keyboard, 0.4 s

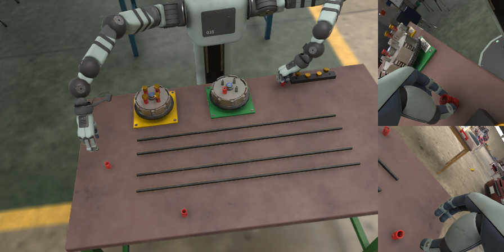R -412 895 672, 0 100 0, 4 0 -100, 40, tips 13 13 105, 20 65 105, 5 65 105, -9 34 56. L 332 1027 1055, 0 100 1, 100 0 5, 4, tips 13 -28 104, 13 -53 105, 6 -37 55, -8 -34 50. Base. Camera 1052, -7 78 63, 100 9 0

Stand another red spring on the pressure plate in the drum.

L> a8 r43 s1 x4 middle 0 -1 -1 ring 0 -1 -2
